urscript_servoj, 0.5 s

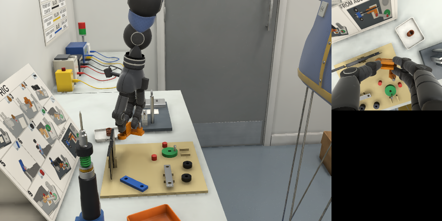R joints 114 8 -127 106 -54 4 -65, 742 52 100, 17 -2 -98, -36 -93 -4, 26, tips 0 -24 176, 15 24 178, -15 24 178. Torso joints 687. Camera 622 989 520, 0 -93 -38, -100 0 -1
servoj([1.9860, 0.1379, -2.2169, 1.8418, -0.9475, 0.0732, -1.1282])
rq_move(211)
set_thumb([0.000, -0.024, 0.176])
set_index([0.015, 0.024, 0.178])
set_middle([-0.015, 0.024, 0.178])
set_torso([0.687])

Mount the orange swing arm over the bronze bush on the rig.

servoj([2.1387, 0.2928, -2.2277, 1.9701, -0.9516, 0.1534, -1.2859])
rq_move(236)
set_thumb([0.000, -0.011, 0.171])
set_index([0.015, 0.013, 0.175])
set_middle([-0.015, 0.013, 0.175])
